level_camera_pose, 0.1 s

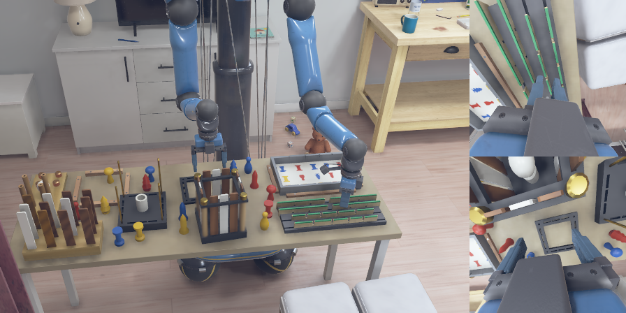R -75 1065 1389, 3 99 -10, -99 2 -14, 94. L 404 1131 1283, 0 100 0, -31 0 -95, 21. Base. Camera 1226, 1 59 81, 100 -1 0
R481766597503599490401502486094 L601783571500600500469500405021 B500500500

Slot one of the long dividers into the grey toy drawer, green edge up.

L599785568500600500485500401021
